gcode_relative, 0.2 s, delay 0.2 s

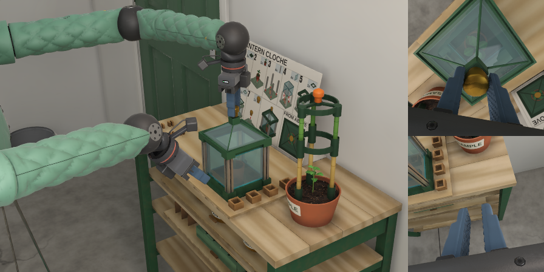R 600 -516 235, 66 14 -74, 21 -98 0, 16. L 790 -241 251, 0 0 -100, 67 75 0, 28. Base. Camera 252 -1645 970, 27 84 -47, 95 -32 -4

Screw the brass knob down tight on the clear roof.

T2 G91 G1 X-0.8 Y-0.4 Z0.0 A0.0 B0.0 C-0.3 S22.5
